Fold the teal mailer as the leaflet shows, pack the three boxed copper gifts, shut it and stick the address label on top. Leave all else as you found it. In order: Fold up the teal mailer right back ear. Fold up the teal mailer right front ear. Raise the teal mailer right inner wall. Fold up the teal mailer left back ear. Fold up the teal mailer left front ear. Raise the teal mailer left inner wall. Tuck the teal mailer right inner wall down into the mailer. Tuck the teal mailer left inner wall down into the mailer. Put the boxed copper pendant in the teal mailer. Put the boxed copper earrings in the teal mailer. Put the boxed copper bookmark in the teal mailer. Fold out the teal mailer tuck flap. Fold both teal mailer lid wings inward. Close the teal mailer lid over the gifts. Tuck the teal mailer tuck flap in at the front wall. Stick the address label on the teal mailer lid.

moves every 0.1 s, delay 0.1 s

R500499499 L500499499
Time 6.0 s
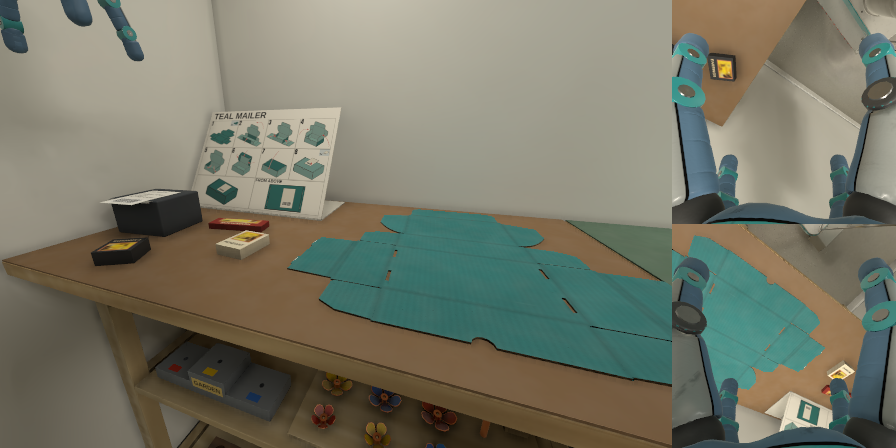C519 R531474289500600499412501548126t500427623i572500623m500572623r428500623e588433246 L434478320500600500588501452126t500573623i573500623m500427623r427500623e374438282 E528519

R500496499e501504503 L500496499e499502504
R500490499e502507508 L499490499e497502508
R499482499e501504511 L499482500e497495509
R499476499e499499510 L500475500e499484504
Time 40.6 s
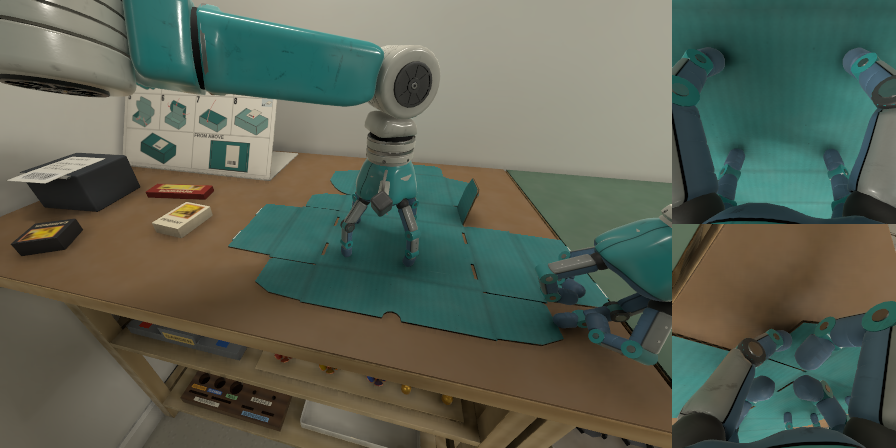C535 R562564294466594508409465522008t500499623i519500591m500520591r481500591e631498239 L518562332501600500415501448109t500561623i562500623m500439623r438500623e450497307 E513534

R493497502500500499500
R492491503499500496500
R491485503497500492500t500505498 Lm500499499
R489481503497500489500t500506497
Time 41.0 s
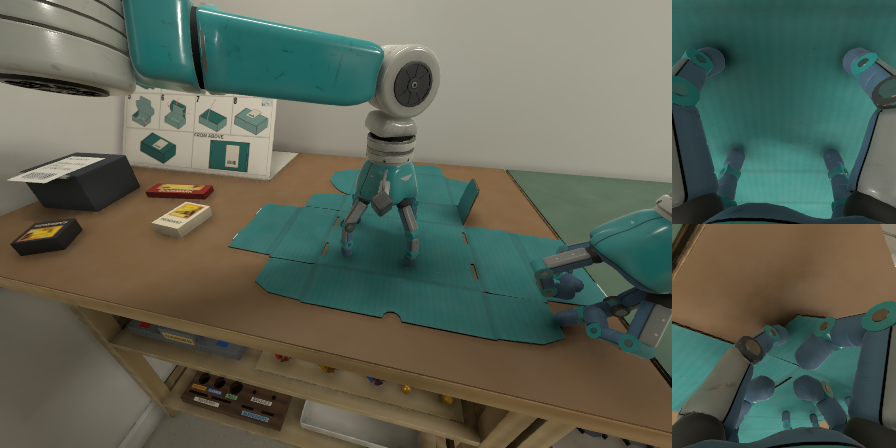C535 R561560294473596507407472523013t500493626i519500591m500520591r481500591e629496244 L518562332501600500415501448109t500561623i562500623m500439623r438500623e450496307 E513534

R486480504497500488500t500508496 Li503500500m500498500
R482481505496500487500 Lm500499500
R480483505496500486500t500513494 Lm500500501
R478486506497500486500t500516493 Li503500500
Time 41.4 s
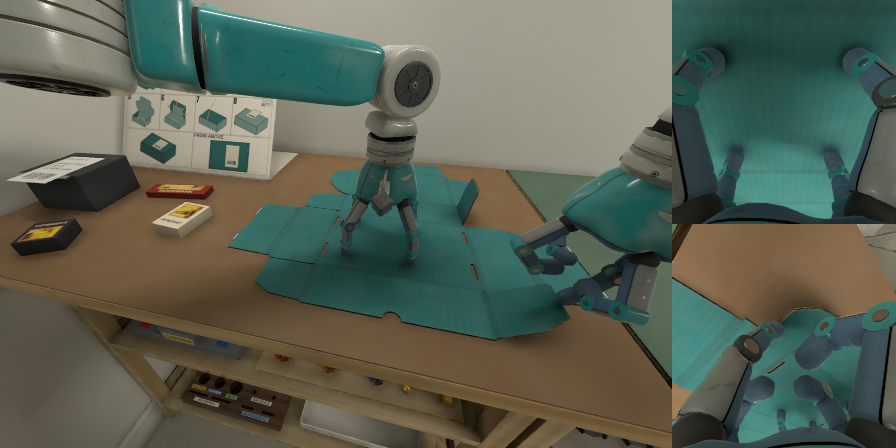C535 R556552295494600501403494524016t500490628i519500591m500520591r481500591e620491257 L518562332501600500415501448111t500561623i562500623m500437623r438500623e451496307 E513534

R478490506497500487500t500517492 Lm500502500
R482496505498500491500t500517491 Lm500502500r500500501
R489501503t500516491
R505501499501500506500t500516491
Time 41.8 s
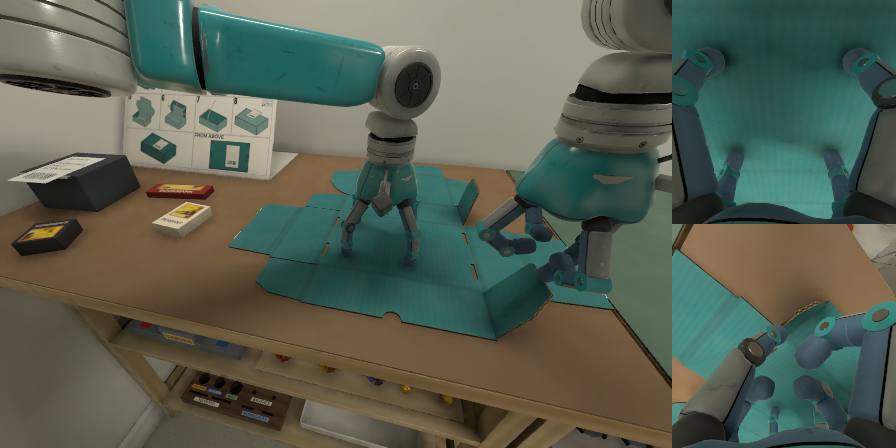C535 R550547297509600499403509524007t500500623i519500591m500520591r481500591e611488266 L518562332501600500415501448110t500561623i561500623m500438623r438500623e451497307 E513534

R521499496502499514500t500512492 Lt500501500
R533506493504500518500t500503498
R537521492505500519500t500493504 Lm500502501
R527536495504500519500t500490506
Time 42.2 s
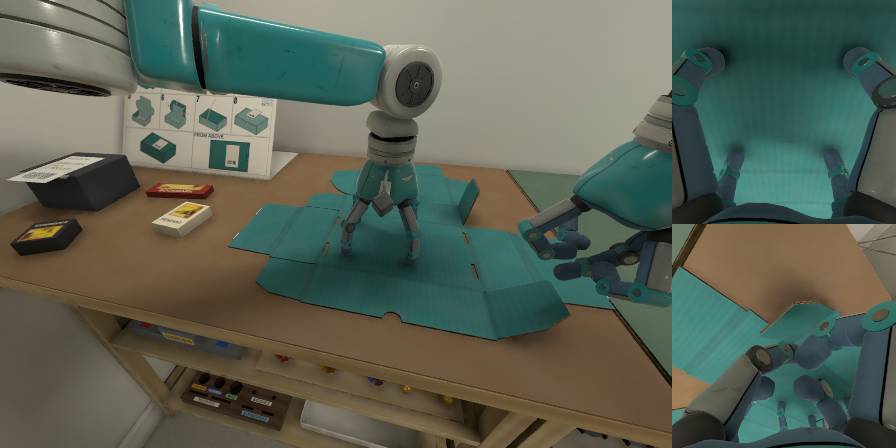C535 R561551293484599504404484524000t500509618i519500591m500520591r481500591e628491248 L518562332501600500415501448111t500562623i562500623m500438623r438500623e451496307 E513534

R512543499504500519500
R499531502505500518500
R490511504505500517500t500498501 Li504500501
R484491506503500513500
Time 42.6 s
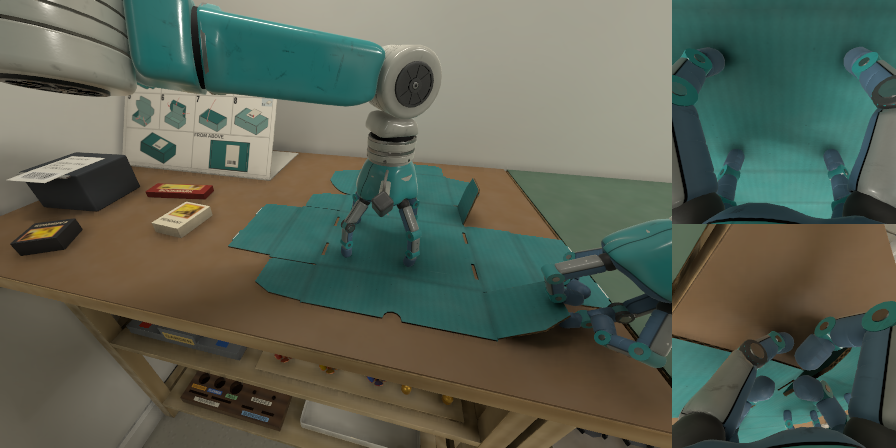C535 R561563294456589511413455521006t500500623i519500591m500520591r481500591e632500236 L518562332501600500415501448111t500562623i562500623m500438623r438500623e451496307 E513534

R480477506501500508500 Lt500499500r501500501
R472472508500500502500
R465476509499500498500
R461488510499500495500
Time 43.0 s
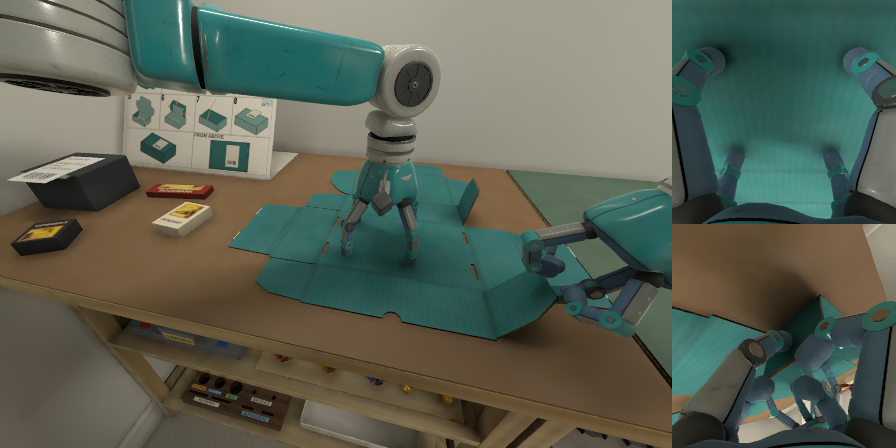C535 R550553296454588511415452521007t500499623i519500591m500520591r481500591e628500243 L518562332501600500415501448110t500561623i562500623m500438623r438500623e451496307 E513534

R459502511498500492500e468503540
R464516510498500492500t500502499
R472526508498500493500
R484521504499500495500 Lr500500501
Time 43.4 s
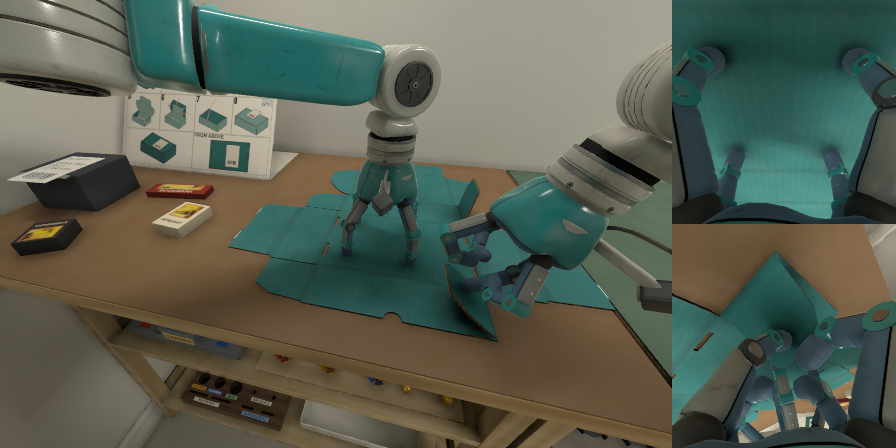C535 R534559300464593509410463522006t500500623i519500591m500520591r481500591e615503257 L518562332501600500415501448109t500561623i562500624m500438623r439500623e451496307 E513534

R495508502t500501500
Li503500499
hold
R501498501 Lt500501500
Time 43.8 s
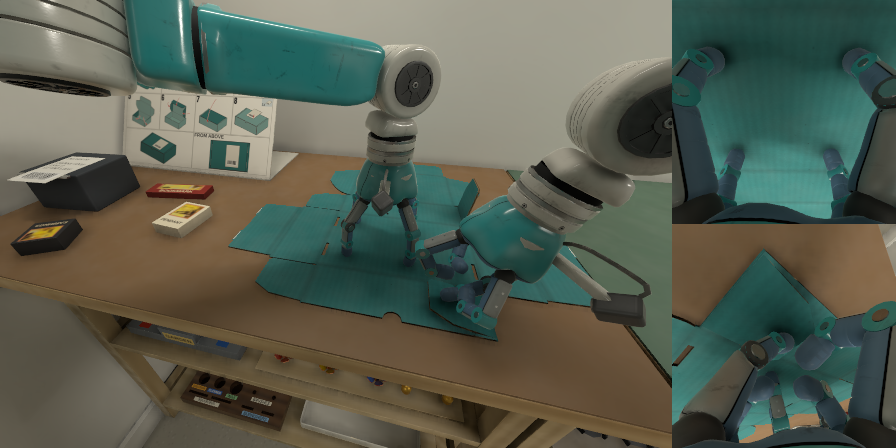C535 R533561300466593509409465522005t500502623i519500591m500520591r481500591e613504258 L518562332501600501415501448109t500561623i562500623m500438623r438500623e451496307 E513534

R500484495t500499501 Li503500500
R500468487
R503469480505500501500t500499501
R507480477512499503500t500499500
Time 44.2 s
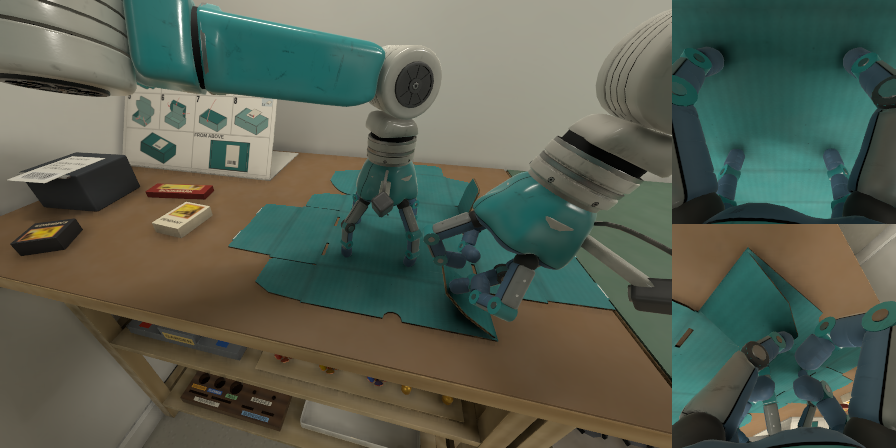C535 R534550294465592514410462520006t500500624i519500591m500520591r481500591e617500257 L518562332501600501415501448110t500562623i562500623m500438623r438500623e451496307 E513534

R510491476515498503500
R510499478516498503500
R510503479516499503500
R510504480515499504500
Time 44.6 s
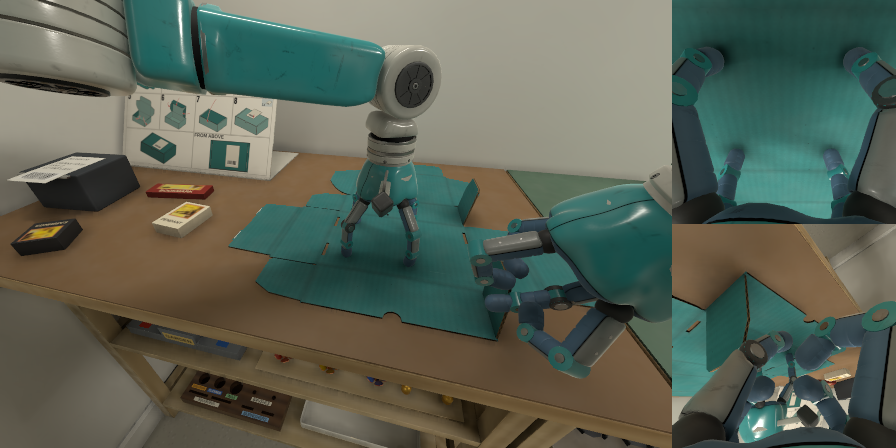C535 R537549285461586533411456509007t500500623i519500591m500520591r481500591e627502243 L518562332501600501415501448110t500562623i562500623m500438623r438500623e451496307 E513534

R509511490512499503500 Li502500501
R507520503508499501500
R507514515503499502500
R506498522500498504500 Lm500501500
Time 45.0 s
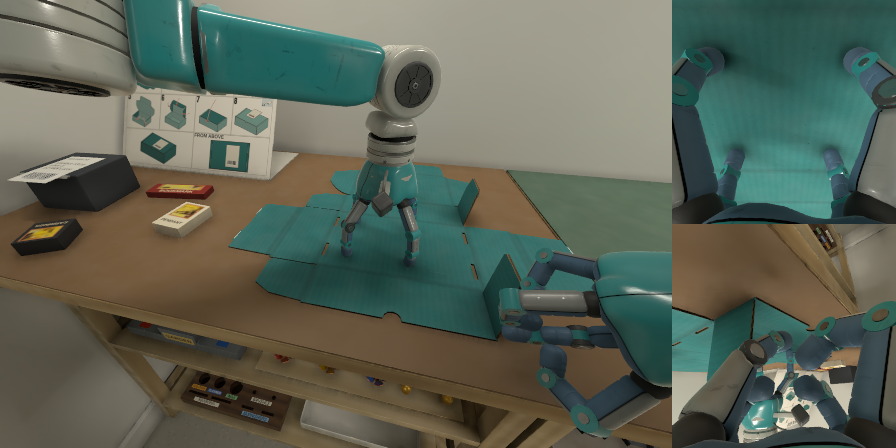C535 R540555285457579543413452502007t500500623i519500591m500520591r481500591e630506234 L518562332501600501415501448110t500562623i562500623m500438623r438500623e451496307 E513534

R506486526498498506500
R505481526496498508500
R507482529496498509500 Lr499500500
R508485532497497510500
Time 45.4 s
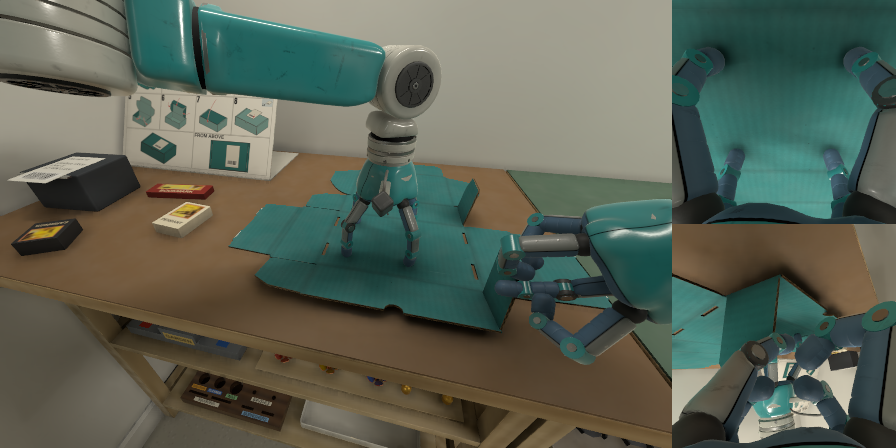C535 R542548295447576538418442501003t500504621i519500591m500520591r481500591e632497238 L518562332501600500415501448110t500562623i562500623m500439623r438500623e451496307 E513534

R509491535497497510500t500495502
R508496536496498510500t500494503
R508503536496498510500
R507508534496498510500t500492505
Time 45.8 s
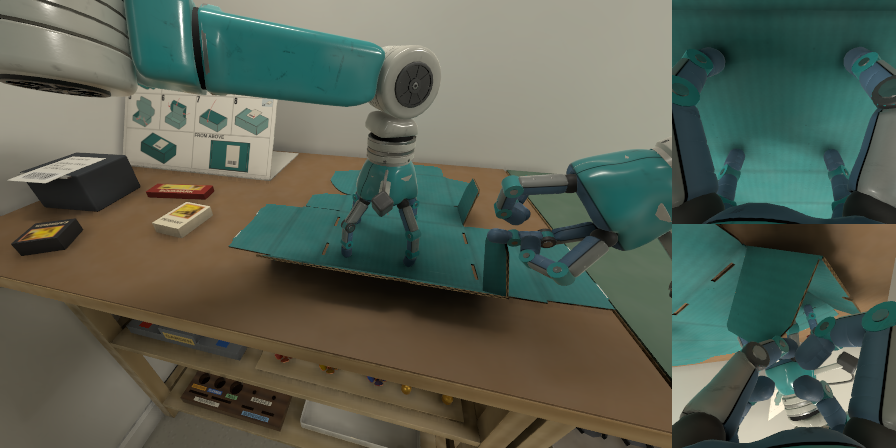C535 R545546311433567532429429501001t500506620i519500591m500520591r481500591e631494243 L518562332501600500415501448110t500562623i562500623m500439623r438500623e451497307 E513534

R507513529497499508500t500491505 Lr500500501
R506516524498499505500t500490505
R504513515t500490505
R501507505499500501500t500490505 Lm500500501
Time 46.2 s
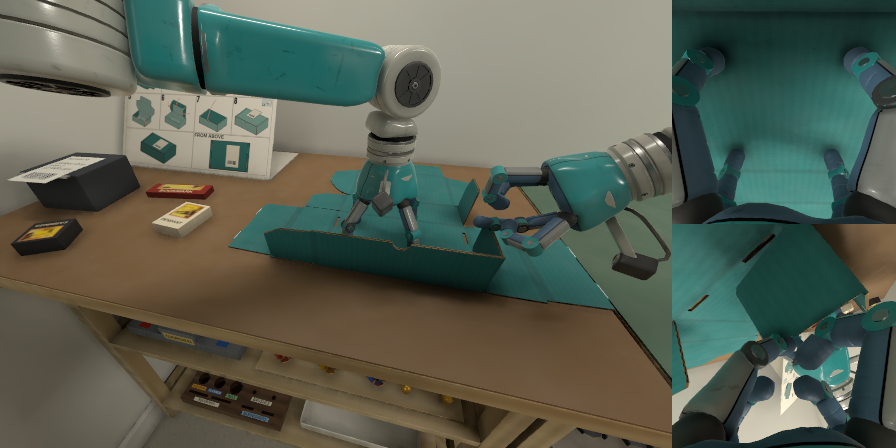C535 R547549319428563530434425502004t500502622i519500591m500520591r481500591e626500246 L518562332501600500415501448110t500562623i562500623m500439623r438500623e451496307 E513534

R500490499498502500500t500490505
R502473497497505499500
R507474493495509498500
R512487487493514497500t500503499 Lr501500500
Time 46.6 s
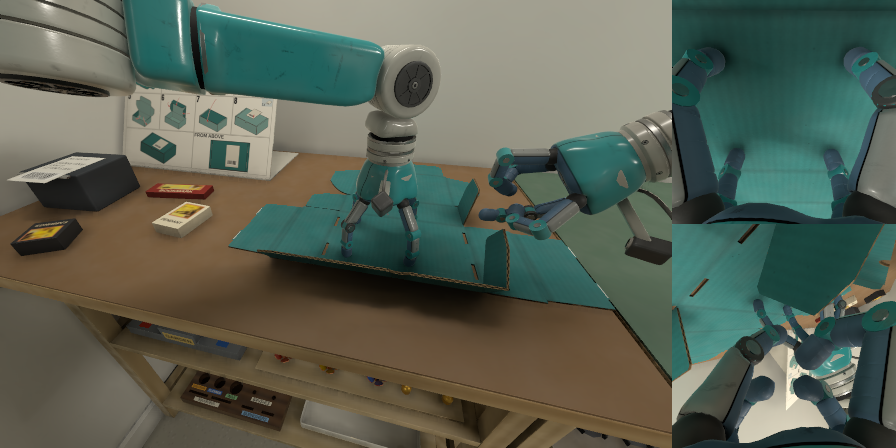C535 R550541317433567534433427513014t500493627i519500591m500520591r481500591e629493245 L518562332501600501415502448110t500562623i562500623m500439624r438500623e451496307 E513534

R515496484493516497500t500506497
R515498484493516497500t500507497e512479488
R515499484492517497500e510484488 Lm500499500r501500501
R515498485492517497500 Lt500499500i503500500
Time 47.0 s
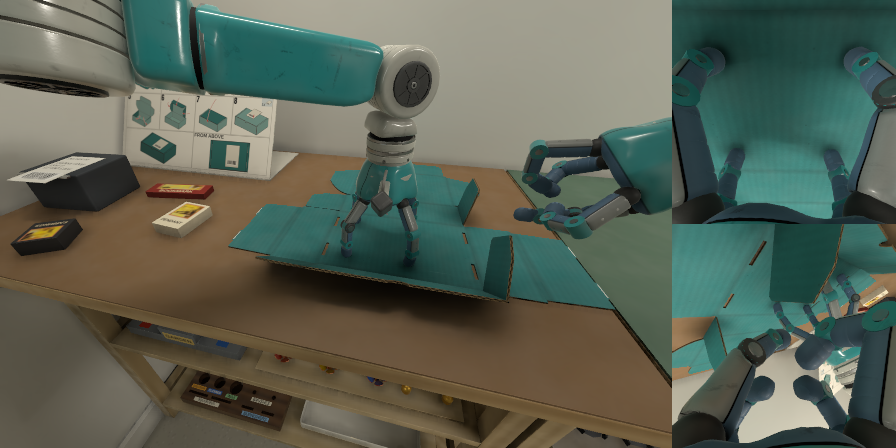C535 R555540311445573541435432534007t500499624i519500591m500520591r481500591e635485239 L518562332502600500415502448110t500562623i562500623m500439624r438500623e450497307 E513534

R516499484492517497500 Lm500499499
R516499485492517497500
R515501486492517497500
R513503488493517497500
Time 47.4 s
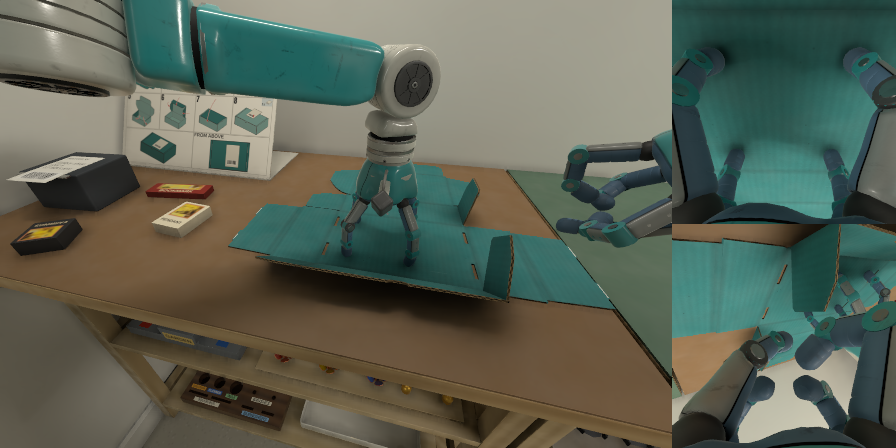C535 R562540303460580544444440557006t500500623i519500591m500520591r481500591e638482234 L518562332501600500415501448110t500562623i562500623m500438623r438500623e451496307 E513534

R512505490494518498500
R511506491495518499500
R510508493495518499500
R509510494495518499500
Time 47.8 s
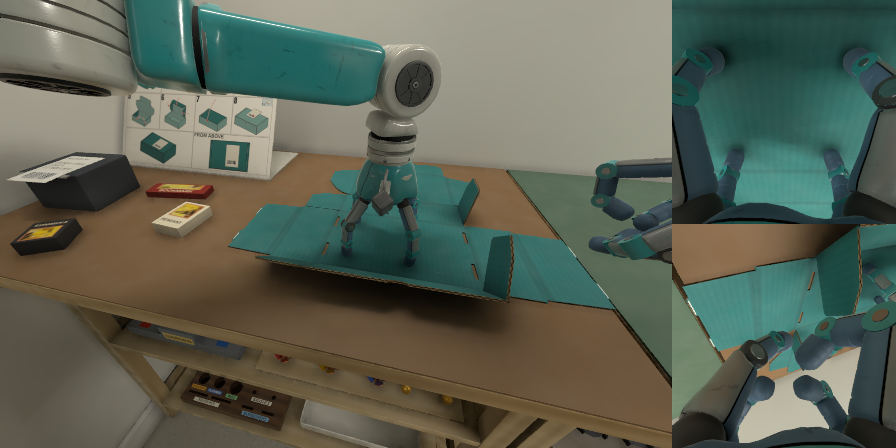C535 R568543299475585547461447575006t500500623i519500591m500520591r481500591e638485231 L518562332501600500415501448110t500561623i562500623m500438623r438500623e451496307 E513534

R508511495496518499500
R508512496497518499500
R507513497497519500500
R507513497497518500500 Lm500500501r501500502
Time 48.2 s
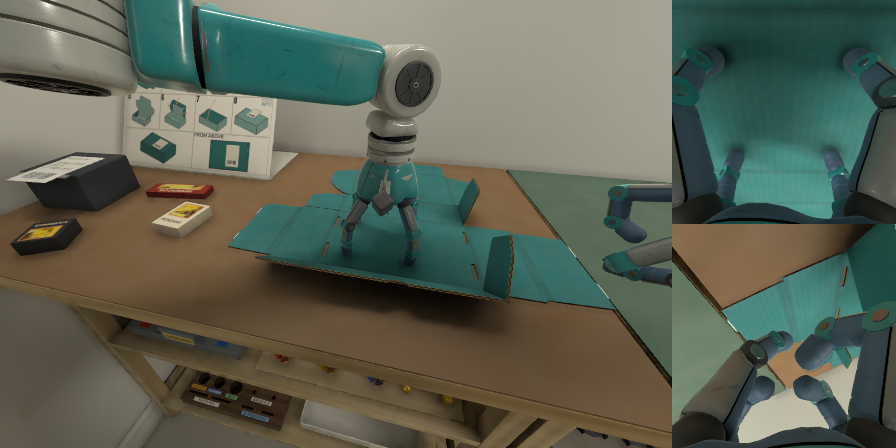C535 R571548297489587548483451585006t500500623i519500591m500520591r481500591e637490232 L518562332501600500415501448110t500561623i562500623m500438623r438500623e451496307 E513534

R508513497497518499500
R508513497497518499500
R507513497496518500500 Lm500501500
R507513498497518500500 Lr501500501
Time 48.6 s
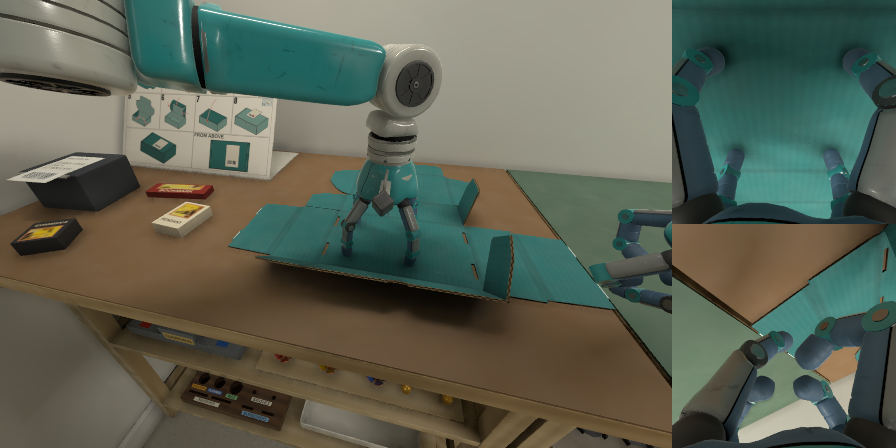C535 R575554295502589545507455589006t500500623i519500591m500520591r481500591e635497233 L518562332501600501415501448110t500561623i562500623m500438623r438500624e451496307 E513534

R506517498498515499500
R505520499498510499500e494512502
R503515500498505500500e497506501
Lr501500500
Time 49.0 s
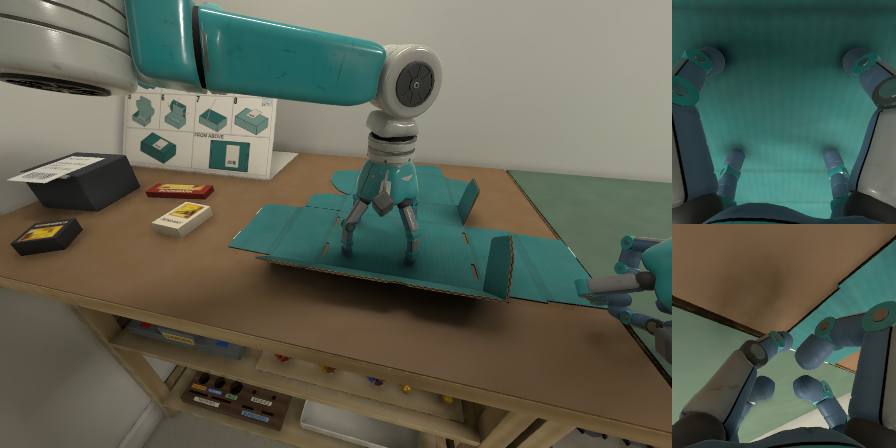C535 R577561294510591541521458588006t500500623i519500591m500520591r481500591e632502234 L518562332501600501415501448109t500561623i562500623m500438623r438500624e451496307 E513534

R500501500500500500500
hold
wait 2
R501500502
R501502502
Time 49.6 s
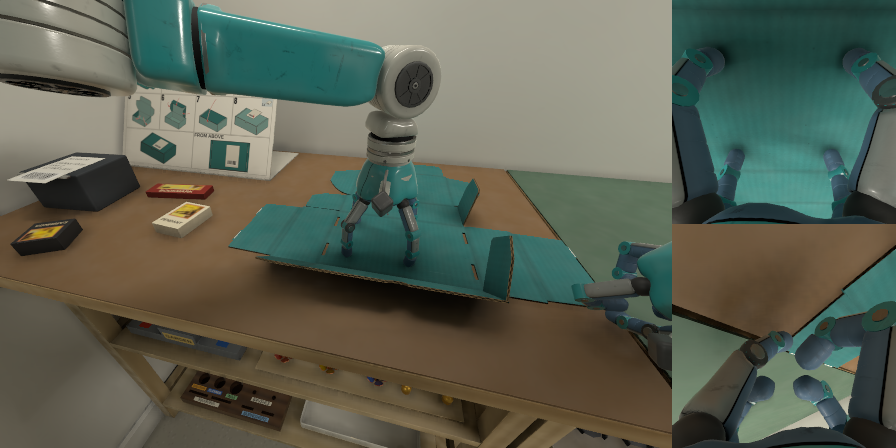C535 R577562294510591541521458588006t500500623i519500591m500520591r481500591e632502234 L518562332501600500415501448110t500561623i562500623m500438623r438500623e451496307 E513534

R501504501 Li502500501
R500505501
R500505501
R501505501
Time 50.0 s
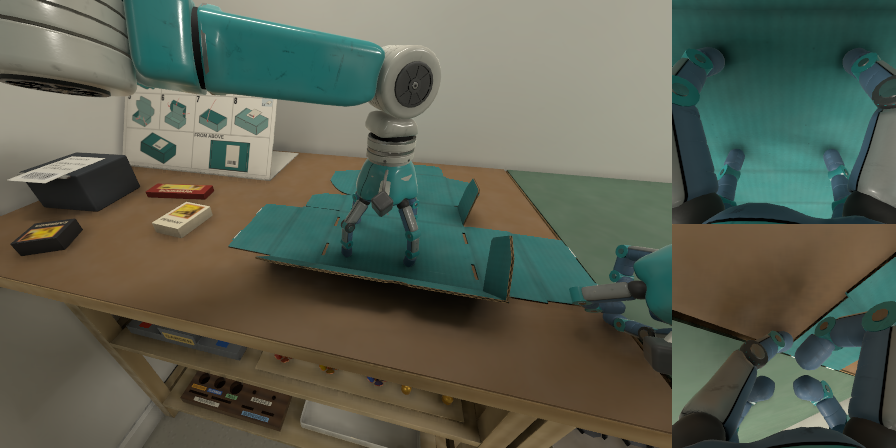C535 R577564294510591541521458588006t500500623i519500591m500520591r481500591e632503233 L518562332501600500415501448109t500561623i562500623m500438623r438500623e451496307 E513534

R501506501
R500499501
Rt500496502
hold
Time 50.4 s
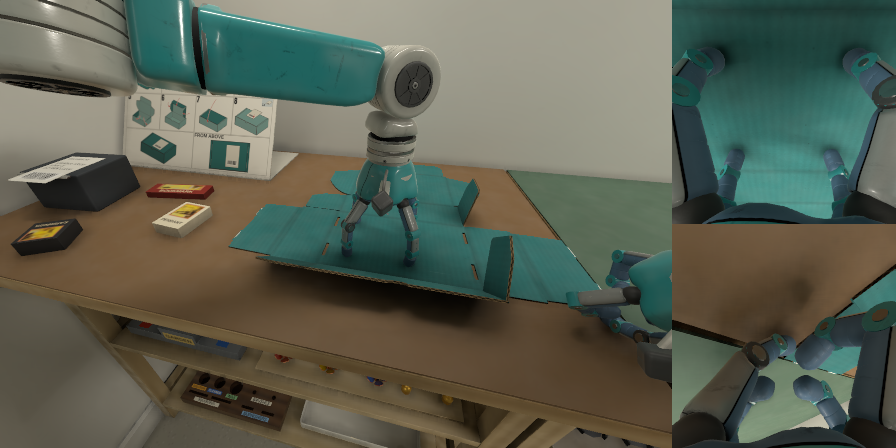C535 R577564294510591541521457588005t500501623i519500591m500520591r481500591e632504233 L518562332501600500415501448110t500561623i562500623m500438623r438500623e451496307 E513534

Rt500499500 Li502500500
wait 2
R501499501
R501499502 Lm500500501r501500502
R502499504
R502499505
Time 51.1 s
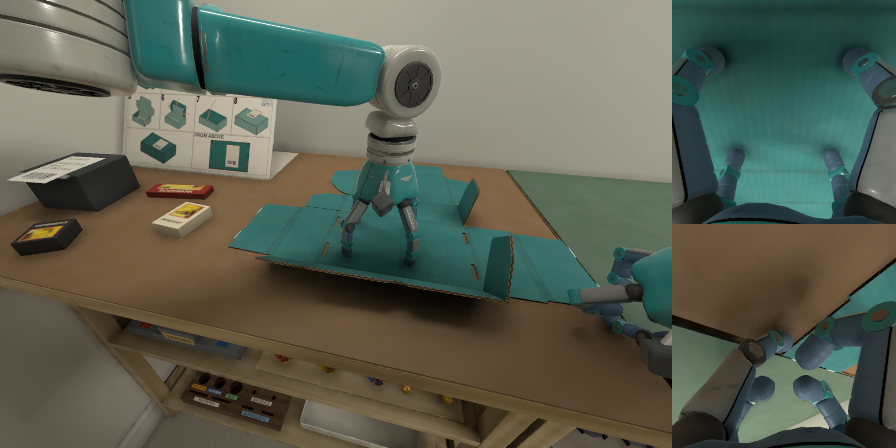C535 R577564294510591541521458588007t500500623i519500591m500520591r481500591e632503233 L518562332501600500415501448110t500561623i562500623m500438623r438500623e451496307 E513534

R501499505
R501500506
R502500506 Lr501500501
R502500505
